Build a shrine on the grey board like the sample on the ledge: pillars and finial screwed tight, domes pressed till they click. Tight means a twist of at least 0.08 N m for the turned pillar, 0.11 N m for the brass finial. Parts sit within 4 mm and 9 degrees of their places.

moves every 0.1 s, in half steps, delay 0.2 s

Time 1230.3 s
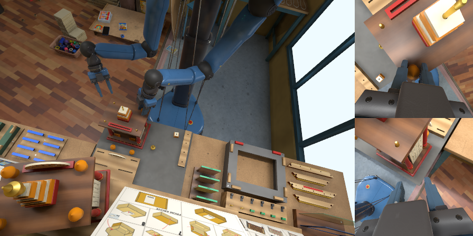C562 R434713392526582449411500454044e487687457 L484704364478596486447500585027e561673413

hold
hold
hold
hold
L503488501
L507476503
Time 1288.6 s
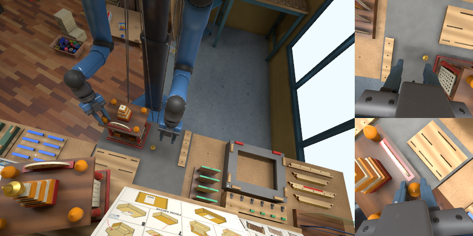C562 R443703347536587466432499427027e430675443 L517701326494597475403500522044e533674414

hold
R500506500
R500510500
R500514500
R500518500
R500520500
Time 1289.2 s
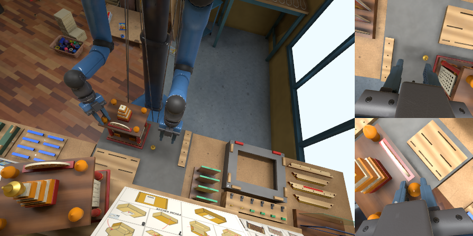C562 R443703347536587466432499427027e430675443 L517701326494597475403500522044e533674414

R500522500
hold
hold
hold
R500512500
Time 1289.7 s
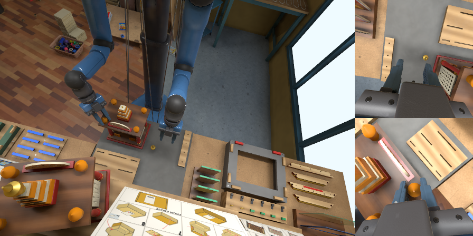C562 R443704347536587465432499427028e430675444 L517701327494596475403500522044e534674414

R500510500
R500506500
R500504500502500499513
hold
R500502500
hold
